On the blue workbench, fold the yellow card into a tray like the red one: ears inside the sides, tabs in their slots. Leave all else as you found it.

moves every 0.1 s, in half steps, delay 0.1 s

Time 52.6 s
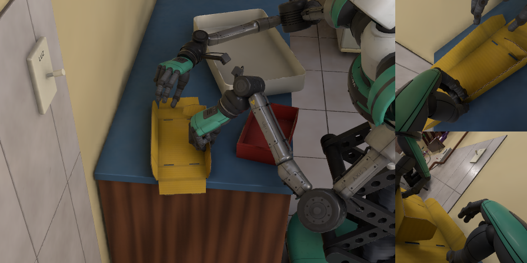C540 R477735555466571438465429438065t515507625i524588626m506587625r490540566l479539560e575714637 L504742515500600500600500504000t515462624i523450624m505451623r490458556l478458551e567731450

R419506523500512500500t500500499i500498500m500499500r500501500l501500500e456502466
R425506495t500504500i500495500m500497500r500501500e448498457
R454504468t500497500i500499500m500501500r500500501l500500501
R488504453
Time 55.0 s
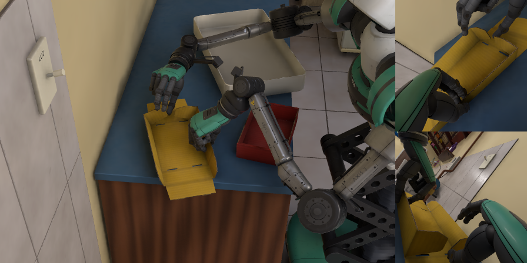C540 R478734547476570433477429434059t515510624i524583625m506584625r490540566l478539560e567716630 L504742515500600500600500504000t516462624i524449624m505452623r490458556l478458551e567731450

R524502578497476500500t500501500r500501500l501500500
R527498576497482500500t500506500i500496500m500497500r500500499l501500499
R530496576497488500500t500503500i500497500r500500501l501500500
R531494575497492500500t500504500i500495500m500495500e530504522
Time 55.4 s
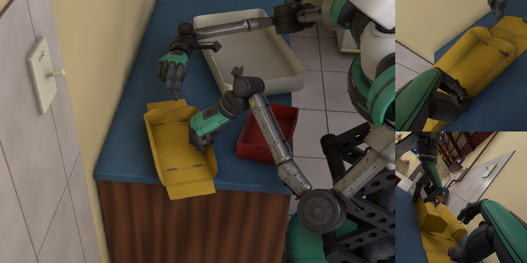C540 R484734563486569429487427433052t515515624i524581625m506582625r490540565l479539559e570714633 L504742515500600500600500504000t516462624i524449624m505452623r490458556l478458551e567731450

R531492578t500503500i500495500m500495500l500500501e534504524
R531492578499496498500t500504500i500495500m500495500e531500524
R531490575497494500500t500504500i500495500m500495500e528498519
R526492566t499500500i500499500m500499500e523502513
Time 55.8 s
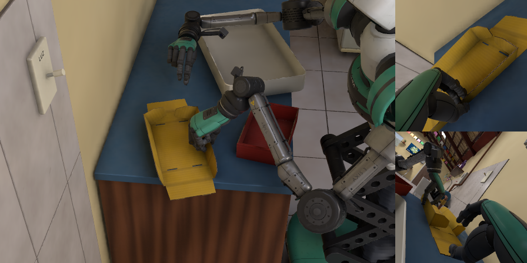C540 R491732579488568427489426433042t515518624i524575625m506575625r490540566l479539560e577714638 L504742515500600501600500504000t516462624i524449624m505452623r490458556l478458551e567731450

R514496537t500505499i500497499m500497499r500500499l500500499e512502506
R503500510t500502500i500499500m500498500l500499500
Rt501506499i500497499m500497499l500500499
Rt500498501i500501501m501501501l501500500
